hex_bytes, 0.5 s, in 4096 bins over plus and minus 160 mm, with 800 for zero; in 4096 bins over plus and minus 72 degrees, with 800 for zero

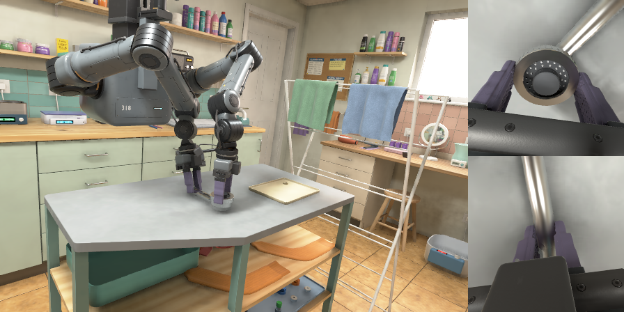R -102 360 976, 24 94 -24, -71 0 -70, 24. L -1 335 874, 0 100 0, 25 0 97, 74. Base. Camera 380, 2 23 97, 99 -10 0

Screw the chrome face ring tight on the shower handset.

800800800800800800FEB8047FE7F47FF8007560EC800800800
